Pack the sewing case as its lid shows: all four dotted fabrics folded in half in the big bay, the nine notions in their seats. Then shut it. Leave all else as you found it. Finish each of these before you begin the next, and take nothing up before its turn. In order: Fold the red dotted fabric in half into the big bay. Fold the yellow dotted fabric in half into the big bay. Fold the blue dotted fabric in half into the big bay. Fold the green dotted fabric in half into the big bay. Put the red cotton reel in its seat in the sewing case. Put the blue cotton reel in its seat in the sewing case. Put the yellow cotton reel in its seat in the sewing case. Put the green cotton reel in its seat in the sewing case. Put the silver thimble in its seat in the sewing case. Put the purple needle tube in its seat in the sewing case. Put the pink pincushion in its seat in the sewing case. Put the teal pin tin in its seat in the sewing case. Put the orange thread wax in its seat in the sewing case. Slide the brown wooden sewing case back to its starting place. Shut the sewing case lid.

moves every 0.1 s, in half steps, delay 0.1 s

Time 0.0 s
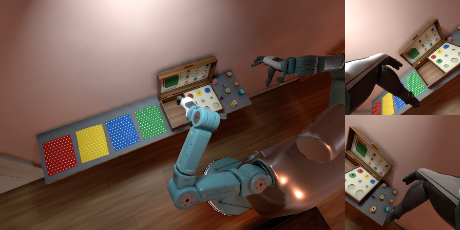C567 R621686390500600500458500591096t515488623i521606624m504606625e700657385 L533691337500600500542500409096t515512623i521394624m504394625e528687260

hold
B500501500
B500505500
B500510500
B500514500
B500519500
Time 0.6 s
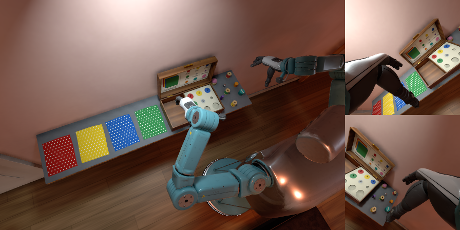C567 R619686389500600500458500591096t515488623i521606624m504606625e698657384 L531691337500600500542500409096t515512623i521394624m504394625e526687259

B500524500
B500528500
B500532500
B500537499
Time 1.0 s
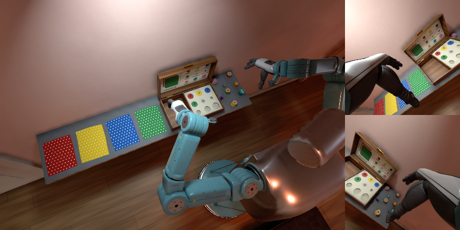C567 R608686384500600500458500591096t515488623i521606624m504606625e686657379 L520691331500600500542500409096t515512623i521394624m504394625e513687253

B500541499
B500544500
B500548500
B500552500
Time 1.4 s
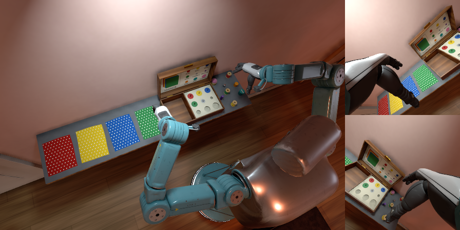C567 R591686377500600500458500591096t515488623i521606624m504606625e668657370 L503691324500600500542500409096t515512623i521394624m504394625e496687245

B500555500
B500558500
B500561499
B500563499
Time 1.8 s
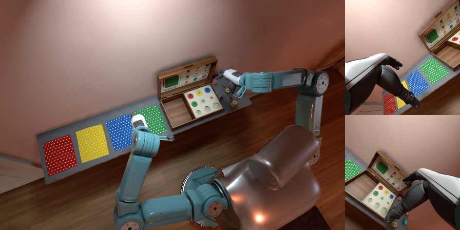C567 R569686366500600500458500591096t515488623i521606624m504606625e645657359 L481691313500600500542500409096t515512623i521394624m504394625e472687234

B500565500
B500568500
B500570499
B500571499
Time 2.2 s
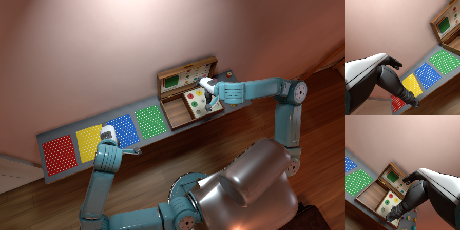C567 R542686354500600500458500591096t515488623i521606624m504606625e618657347 L454691301500600500542500409096t515512623i521394624m504394625e445687222

B500572500
B500573500
B500573499
B500573499
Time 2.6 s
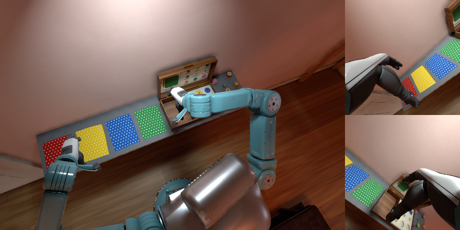C567 R517686342500600500458500591096t515488623i521606624m504606625e596657337 L428691289500600500542500409096t515512623i521394624m504394625e423687212

B500574500
B500574500
B500573500
B500571499
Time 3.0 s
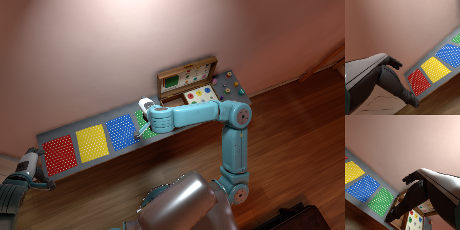C567 R483686327500600500459500591096t515488623i521606624m504606625e559657319 L395691274500600500542500409096t515512623i521394624m504394625e386687195

B500570499
B500569500
B500567500
B500565499
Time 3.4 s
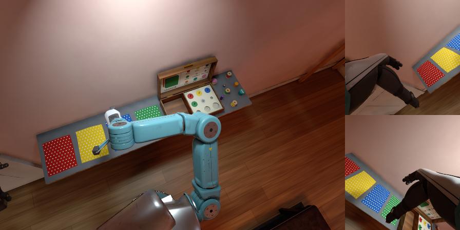C567 R455686314500600500459500591096t515488623i521606624m504606625e531657307 L367691261500600500542500409096t515512623i521394624m504394625e358687182

B500562499
B500560500
B500557500
B500554500
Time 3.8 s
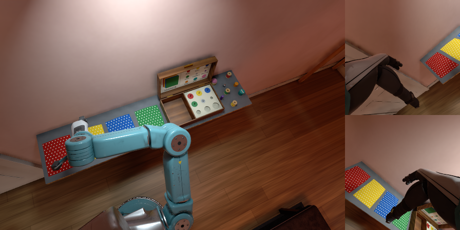C567 R431686302500600500459500591096t515488623i521606624m504606625e507657295 L342691250500600500541500409096t515512623i521394624m504394625e334687171

B500550500
B500547499
B500543499
B500539500
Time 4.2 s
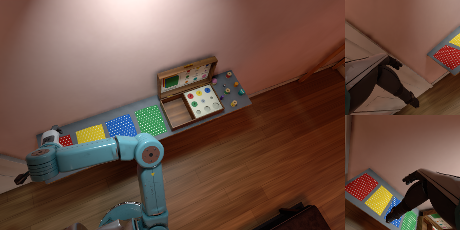C567 R411686293500600500459500591096t515488623i521606624m504606625e488657287 L322691241500600500541500409096t515512623i521394624m504394625e314687163

B500535500
B500531500
B500526500
B500522500
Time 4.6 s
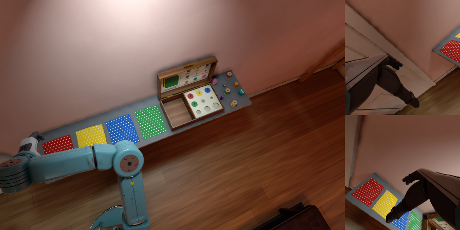C567 R397686287500600500459500591096t515488623i521606624m504606625e475657281 L308691235500600500541500409096t515512623i521394624m504394625e302687157

B500517500
B500513500
B500508500
hold
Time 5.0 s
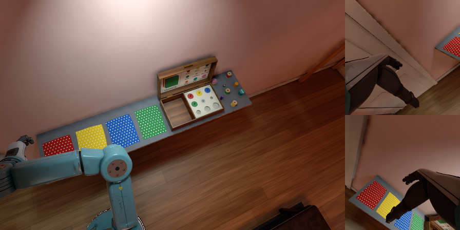C567 R391686284500600500459500591096t515488623i521606624m504606625e470657278 L302691232500600500541500409096t515512623i521394624m504394625e296687155

hold
hold
hold
hold
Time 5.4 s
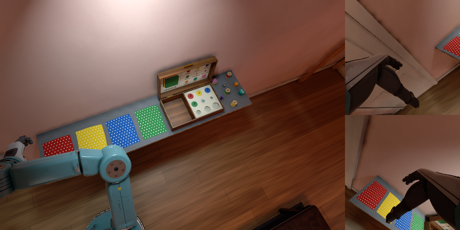C567 R391686284500600500459500591096t515488623i521606624m504606625e470657278 L302691232500600500541500409096t515512623i521394624m504394625e296687155

R501516502500498500500t500505501i500495501m500495500 L513514508500502500500t500496501i500505501m500505500
R502534503500494500500t500510501i500490501m500489500 L527530518500506500500t500490501i500510501m500511500
R504552507500492500500t500511501i500488501m500488500 L540548531500508500500t500489501i500512501m500512500
R503562508500490500500t500513500i500488500m500488500 L549558537500510500500t500487500i500512500m500512500
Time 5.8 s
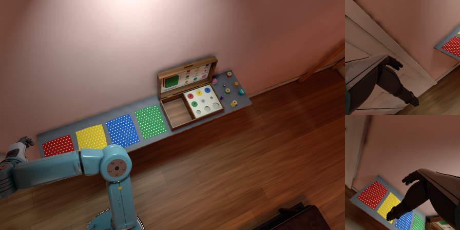C567 R391689284500600500457500590092t515493624i521599625m504601625e471659280 L305694234500600500540500408093t515507624i521400625m504399625e296688155

R503568508500490500500t500512500i500489500m500488500 L554564541500510500500t500488500i500511500m500512500
R506568508500490500500t500512500i500489500m500488500 L555564540502510499500t500488500i500511500m500512500
R506570508500488500500t500513500i500489500m500488500 L555564540502510499500t500488500i500511500m500512500
R504570507500488500500t500511500i500489500m500488500 L555564540500512500500t500489500i500511500m500512500
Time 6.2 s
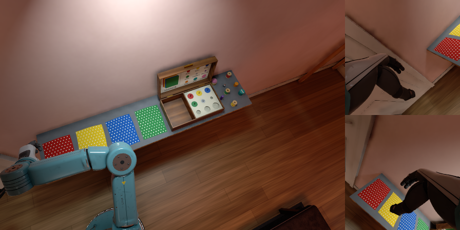C567 R392704286500600500450500587058t515510624i521583626m504583625e475668285 L317709243500600500532500405058t515490624i521417626m504417625e295689160

R504568507500490500500t500509500i500495500m500495500 L554564541500512500500t500490500i500505500m500505500
R503568508500490500500t500502500i500495500m500495500 L554564541502510499500t500498500i500505500m500505500e498502540
R503568508498488501500t500502500m500497500 L554564539502510499500t500497500m500503500e499500542
R506570508498488501500i500497500m500498500 L554564539500512500500i500503500m500502500
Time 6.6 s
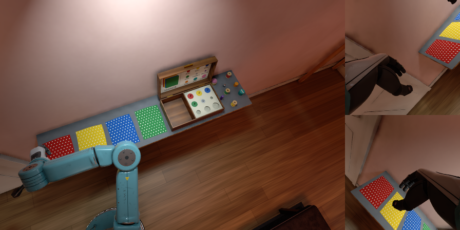C567 R393719288500600500443500582040t515519625i521574626m504574625e478676289 L328722252500600500525500403040t515481625i521426626m504426625e295690169

R506570508500490500500t501510498i500493498m500496499 L555564540500512500500t500490498i500507498m500504499
R504568507500490500500t500502500i500498500m500499500 L554564541500510500500t500498500i500502500m500501500
R504568507500488500500i500501500 L553562540502510499500t500501500i500499500
R506570508500488500500e512534507 L553562540502510499500
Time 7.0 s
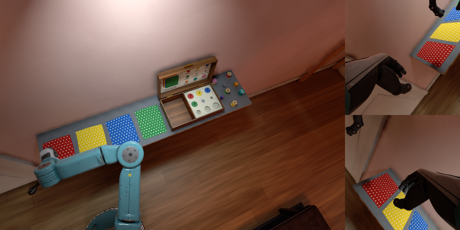C567 R394733289500600500437500577031t516524624i521569625m504571625e481685292 L340736260500600500517500401031t515476624i521430625m504429625e296692182

R504570509500490500500i500502500 L555564540500510500500m500499500
R503568508500490500500t500499500 L555564540500512500500i500499500
R504568507500490500500 L554564541502512499500e521524565
R504568507500490500500 L553564540502510499500
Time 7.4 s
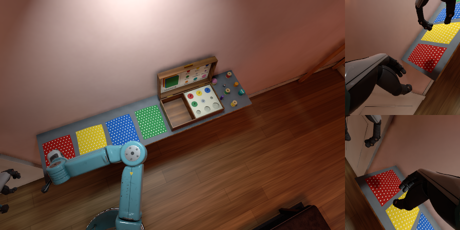C567 R394748291500600500431500572035t515522624i521572625m504572625e483692293 L351749269500600500509500400035t515478624i521428625m504428625e299697196

R504568507500488500500 L553564540500510500500
R504566507501488502500 L553560540500510500500
R504556507501492502500 L544550531502508499500
R503540505500494500500 L532538522502506499500
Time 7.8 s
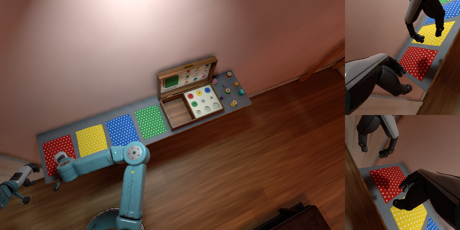C567 R395762292500600500425500566035t515522624i521572625m504572625e484701293 L362762277500600499502499400036t515478624i521428625m504428625e305704208

R501520502 L515520512
L505506504
R500500500
hold
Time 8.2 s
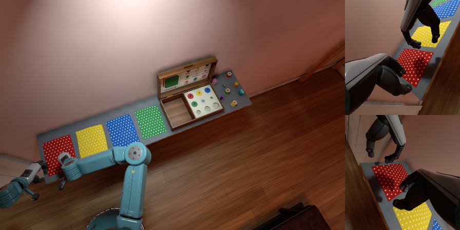C567 R396766293500600500424500565035t515522624i521572625m504572625e485702293 L365766279500600500500500400036t515478624i521428625m504428625e307706210

hold
R496512501 L501512502
R492524498 L503524505
R489536498 L506536506
R490540499 L506540506e508516509
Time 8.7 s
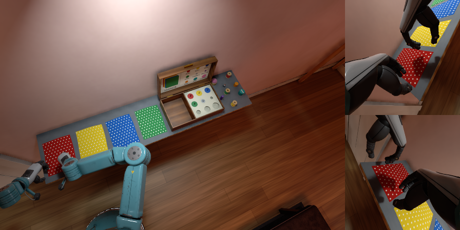C567 R395768293500600500424500565035t515522624i521572625m504572625e484704293 L365768279500600500500500400036t515478624i521428625m504428625e307707211

R492538498 L505538504
R494530499 L502530503
R497524499 L503522501
R500518500 L500518500
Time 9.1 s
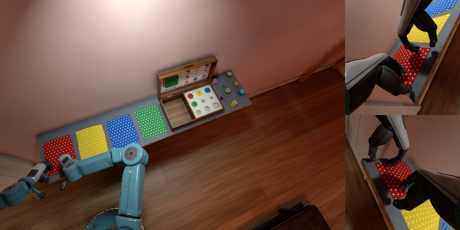C567 R393776293500600500424500565035t515522624i521572625m504572625e481709293 L366776280500600500500500400036t515478624i521428625m504428625e309711212

R501514502 L500514500
R500512500 L500512500
R500508500 L500508500
hold
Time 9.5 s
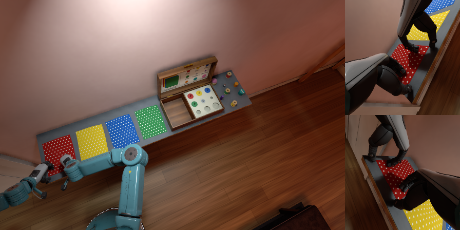C567 R393779293500600500424500565035t515522624i521572625m504571625e481710293 L366779280500600500500500400036t515478624i521428625m504428625e309713212

Rm500501500
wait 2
R500504500t500505500i500496500m500496500 L500502500t500496500i500504500m500505500
hold
Rt500505500i500495500m500496500 Lt500496500i500505500m500505500
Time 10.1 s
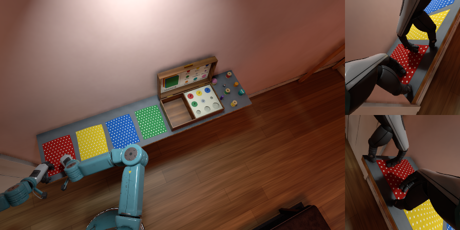C567 R393779293500600500424500565031t515523625i521570625m504569625e481710293 L366779280500600500500500400030t515476624i521430625m504431625e309713212

Rt500506500i500495500m500495500 Lt500496500i500505500m500505500
Ri500495500 Li500505500m500505500
Rt500506500i500494500m500495500 Lt500497500i500505500m500505500
Rt500506499i500494499m500495500 Lt500496500i500506500m500505500
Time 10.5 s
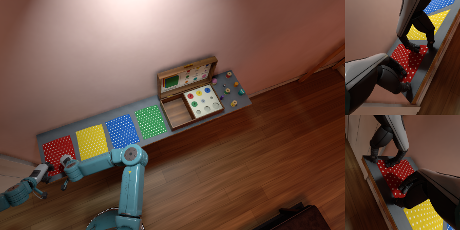C567 R393779293500600500424500565022t515528625i521566626m504564625e481710293 L366779281500600500500500400022t515472624i521434626m504437625e309713212

Rt500506499i500493499m500495500 Li500507499m500505500
Rt500505500i500493500m500495500 L499504498t500496500i500508499m500505500
Rm500495500 Lt500496500i500507499m500505500
Rt500503500i500499499m500495500 Li500507500m500505500
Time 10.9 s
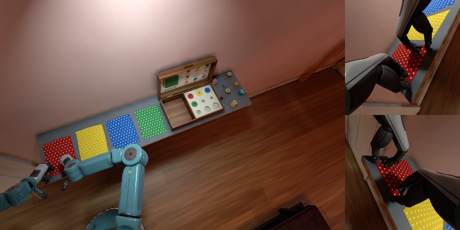C567 R392779293499600500424499565011t515534625i522563627m504557625e481710293 L367779281501600501500501400011t516467624i522439626m504443626e309713212

Rt500505500m500495500 Lt499496500i499501499m500505500
Rt500505500m500495500 Lt499496500m500506500
Rt500505500m500495500 Lt500496500m500506500
Rt500506500m500495500 Lt500496500m500506500
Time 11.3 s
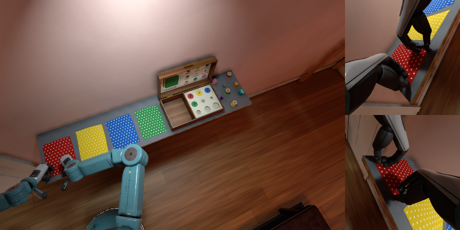C567 R393779293500600500424500565004t515538625i522562625m504551626e481710293 L367779280500600501500501400003t515463624i521440625m504449626e309713212

Rt500507500m500495500 Lt500496500i500499500
Rt501509497i499496499m500498499 Lt500496500
Rt502524490i499486496m501494496 Lt500495500
R499504503t504535481i499479491m501489493 L498502501t500495500i500499500
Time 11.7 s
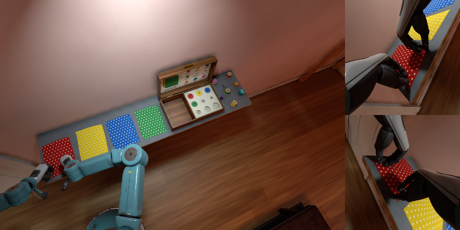C567 R393779293500600500424500565000t516547623i521557624m504547625e481710293 L366779281500600500500500400000t515459625i521439625m504453626e309713212

R500496500t504531481i499480491m501489493 L498498501t500494499
R500490500t504528483 L498492501t500496499
R498484501t504526484m501493496 L498486501t501485494i500509498m500506497
R499482503 L499482503t503473486i499517493m501511493
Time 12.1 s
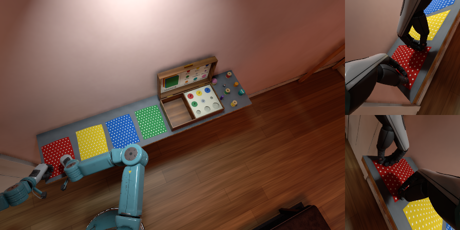C567 R393778293500600500424500565000t515551621i517559625m504542621e481709293 L366778281500600500500500400000t516454624i521441625m504453626e309712212

R499482503 L499482503t504467480i499521490m502513491
R499484503m501497497 L499482503t504471483m501509494
R499482503 L499482503t504474484m500502497
R499484503m501498498e498482501 L499484503m500500498
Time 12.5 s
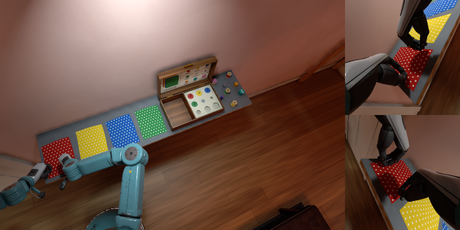C567 R393774293500600500424500565000t515552621i517559625m504541621e481707293 L366774281500600500500500400000t516447621i521441624m505461620e309710212

R498488501t504519489i503483493m501500500 L498488501t503479486i499519492m500500499
R498494501t502511493i503489496m500502502 L498492501t501486491i500514495m499498502
Rt500504496i502494498m499505503 Lt501494495i500509497m498496503
R500498500t499495500i501500500m499507504 Lt500502499i500503499m498493504
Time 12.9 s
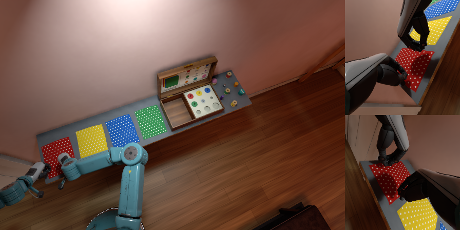C567 R392772294500600500424500565000t516551620i521559625m505541621e481705293 L366772281500600500500500400000t516447620i522440625m505459620e308709212

Rt499492501i500502501m499508504 Lt499509502i500498501m498492505
R500500500i500502501m499507504 Li500498501m499493504
R503500501t498494502 Lt499506502
R514490503500498500500t498491502i500503500m500508502 L499496510500494500500t498512503i500495501m499491502
